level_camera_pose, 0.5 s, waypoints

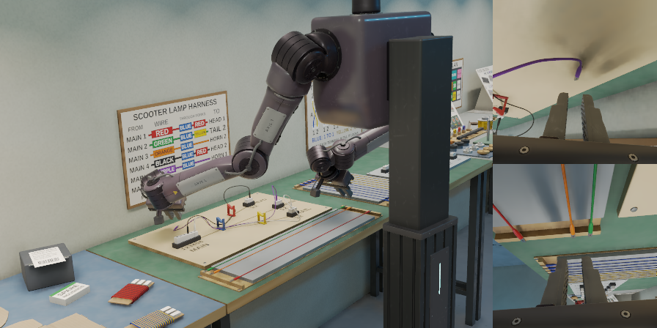R 299 589 1920, 48 71 52, -74 0 67, 15. L -257 603 1817, 14 71 69, -98 0 20, 15. Base. Camera 1442, -1 24 97, 100 5 0
R575647730548571552426500567015 L436651704514571569402500520015 B500500500

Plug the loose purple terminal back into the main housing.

L435659704518571568403500525015
